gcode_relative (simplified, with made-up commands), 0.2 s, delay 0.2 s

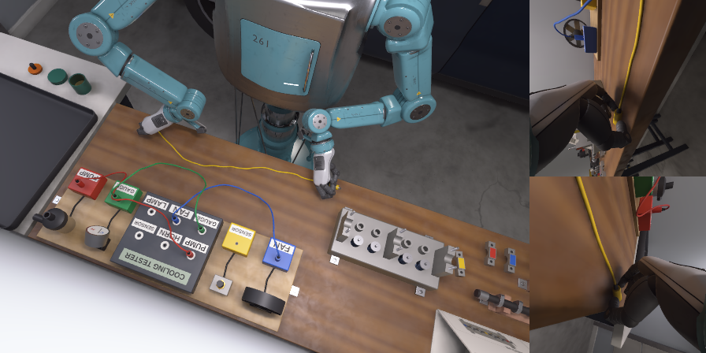R 282 -352 2, -38 -55 -74, 82 -57 0, 12, tips 17 28 106, 17 67 108, 6 43 75. L 284 266 1, -1 67 -74, -100 -2 0, 13, tips 17 -27 106, 17 -66 108, 7 -44 74. Base. Camera 716 159 927, -38 -11 -92, -35 94 4

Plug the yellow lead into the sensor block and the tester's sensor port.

T1 G91 G1 X0.0 Y0.0 Z0.0 A0.0 B0.0 C0.0 S4.0
T1 M100 (index) -0.7 -2.2 0.1
T2 G91 G1 X0.0 Y0.0 Z0.0 A0.0 B0.0 C0.0 S4.6
T2 M100 (index) 0.2 1.9 0.0
